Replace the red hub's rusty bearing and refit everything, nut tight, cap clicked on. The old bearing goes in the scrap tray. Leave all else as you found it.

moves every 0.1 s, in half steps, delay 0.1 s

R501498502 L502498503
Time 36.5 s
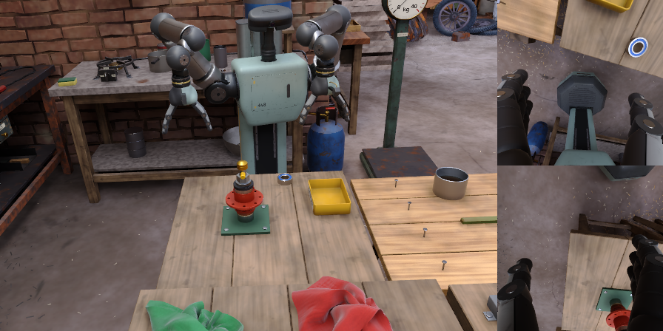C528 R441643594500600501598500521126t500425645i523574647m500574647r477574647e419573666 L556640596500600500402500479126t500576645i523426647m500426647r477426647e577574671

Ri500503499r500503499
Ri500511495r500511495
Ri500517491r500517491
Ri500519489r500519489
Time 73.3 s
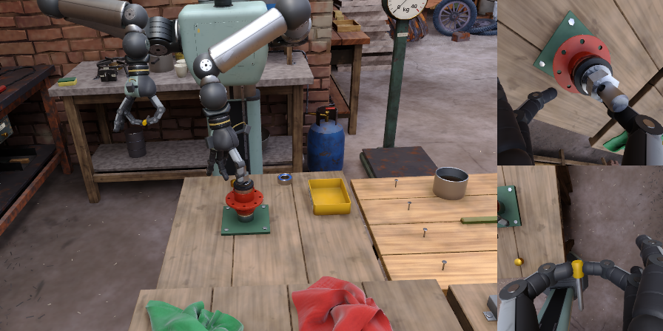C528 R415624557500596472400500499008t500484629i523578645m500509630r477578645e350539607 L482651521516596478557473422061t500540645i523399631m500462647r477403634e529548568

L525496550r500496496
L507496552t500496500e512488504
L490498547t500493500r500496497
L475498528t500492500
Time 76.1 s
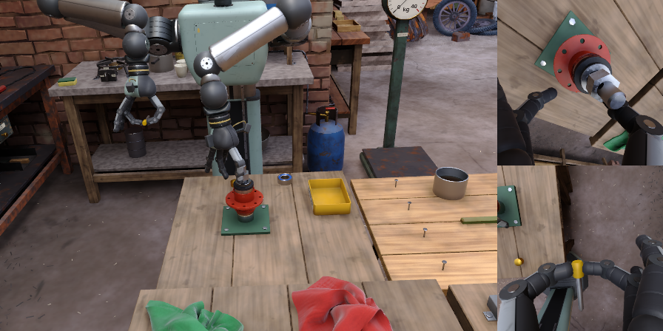C528 R415624557500596472400500499008t500484629i523578645m500509630r477578645e350539607 L482650521514597481558477422060t500539645i523399630m500462647r477398629e531548568

L530478483530498521500
L514484484519500514500t500498500
Lt500497500
hold
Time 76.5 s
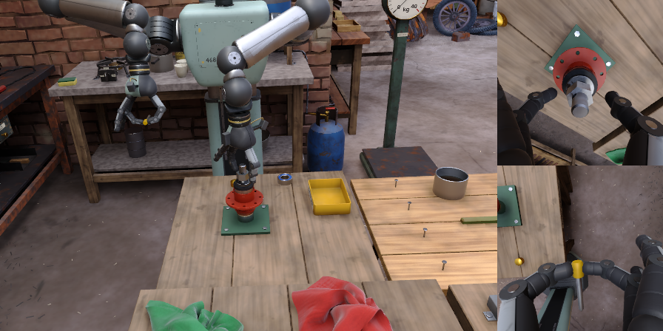C528 R415624557500596472400500499008t500484629i523578645m500509630r477578645e350539607 L489646519500600500560500420064t500543645i523399630m500462647r477398629e541549567

hold
L504500502500468500500m500502500
L504504502500440500500t500496500m500505500
L501504502500454500500t500495500
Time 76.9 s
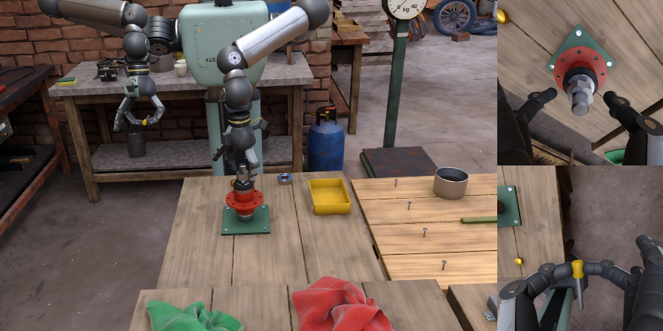C528 R415624557500596472400500499008t500484629i523578645m500509630r477578645e350539607 L489646519500600500566500425061t500541645i523399630m500462647r477398629e541550567

Lm500505500
Lt500495500m500505500
L502498503t500495500m500505500
Lt500495500m500505500
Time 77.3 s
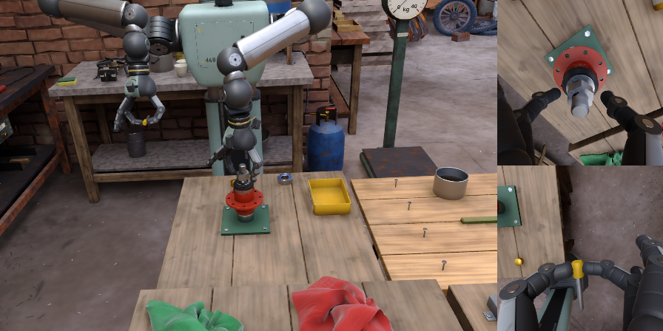C528 R415624557500596472400500499008t500484629i523578645m500509630r477578645e350539607 L489647519500600501580500440052t500536645i523399630m500467647r477398629e541552566

Lt500495500m500505500
Lt500494500m500505500
Lt500494500m500505500
Lt500494500i500499499m500505500
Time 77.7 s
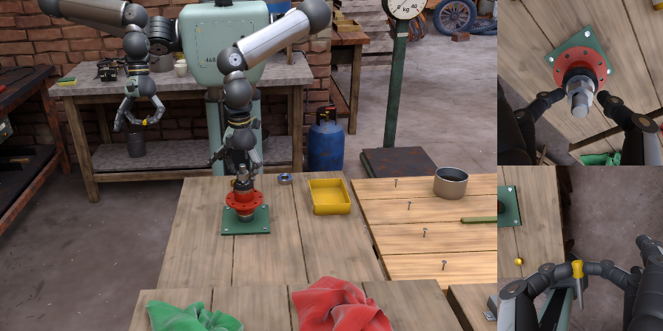C528 R415624557500596472400500499008t500484629i523578645m500509630r477578645e350539607 L489647519500600501580500440041t500531645i523399630m500473647r477398629e541552566

Lt500494500m500505500
Lt500494500m500505500
Lt500494500i500498498m500501500
Lt500498499m500502499
